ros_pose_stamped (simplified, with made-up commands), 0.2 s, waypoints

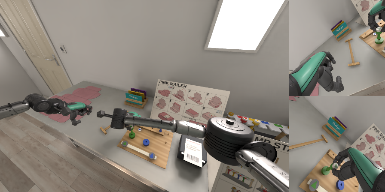R 461 146 103, 3 0 -100, 99 -14 3, 14, tips 15 32 124, 24 61 125, 6 62 125, -10 43 56, -22 42 51. L 437 401 153, 1 0 -100, -97 22 0, 28, tips 16 -17 107, 16 -77 108, 6 -44 74, -10 -41 66, -21 -39 60. Base. Head 9 31. Camera 121 14 571, 80 13 -58, 15 -99 -1
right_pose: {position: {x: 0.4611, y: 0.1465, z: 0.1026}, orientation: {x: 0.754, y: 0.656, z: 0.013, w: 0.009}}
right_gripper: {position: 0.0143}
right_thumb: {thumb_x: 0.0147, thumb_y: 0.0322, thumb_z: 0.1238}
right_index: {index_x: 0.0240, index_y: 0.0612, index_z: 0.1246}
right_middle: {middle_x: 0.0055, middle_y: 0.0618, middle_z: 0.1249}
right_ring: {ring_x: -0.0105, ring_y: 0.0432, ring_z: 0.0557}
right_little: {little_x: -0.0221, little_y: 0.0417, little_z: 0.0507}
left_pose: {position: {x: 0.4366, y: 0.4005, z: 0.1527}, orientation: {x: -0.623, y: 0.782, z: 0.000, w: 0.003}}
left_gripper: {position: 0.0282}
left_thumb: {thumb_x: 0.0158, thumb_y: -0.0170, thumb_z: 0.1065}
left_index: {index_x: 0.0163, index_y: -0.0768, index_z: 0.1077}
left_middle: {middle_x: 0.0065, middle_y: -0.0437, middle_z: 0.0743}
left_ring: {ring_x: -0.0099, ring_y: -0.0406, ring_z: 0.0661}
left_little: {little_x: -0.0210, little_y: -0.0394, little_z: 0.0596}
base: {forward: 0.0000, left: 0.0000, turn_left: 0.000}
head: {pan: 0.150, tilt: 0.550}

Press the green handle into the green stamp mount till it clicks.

right_pose: {position: {x: 0.4597, y: 0.1473, z: 0.0976}, orientation: {x: 0.757, y: 0.654, z: 0.003, w: 0.008}}
right_gripper: {position: 0.0005}
right_thumb: {thumb_x: 0.0171, thumb_y: 0.0501, thumb_z: 0.1182}
right_index: {index_x: 0.0222, index_y: 0.0533, index_z: 0.1222}
right_middle: {middle_x: 0.0054, middle_y: 0.0516, middle_z: 0.1199}
right_ring: {ring_x: -0.0107, ring_y: 0.0435, ring_z: 0.0556}
right_little: {little_x: -0.0213, little_y: 0.0408, little_z: 0.0511}
left_pose: {position: {x: 0.4365, y: 0.4004, z: 0.1526}, orientation: {x: -0.623, y: 0.782, z: 0.000, w: 0.003}}
left_gripper: {position: 0.0283}
left_thumb: {thumb_x: 0.0156, thumb_y: -0.0165, thumb_z: 0.1064}
left_index: {index_x: 0.0164, index_y: -0.0767, index_z: 0.1078}
left_middle: {middle_x: 0.0057, middle_y: -0.0437, middle_z: 0.0743}
left_little: {little_x: -0.0207, little_y: -0.0395, little_z: 0.0597}
base: {forward: 0.0000, left: -0.0001, turn_left: 0.000}
head: {pan: 0.148, tilt: 0.550}
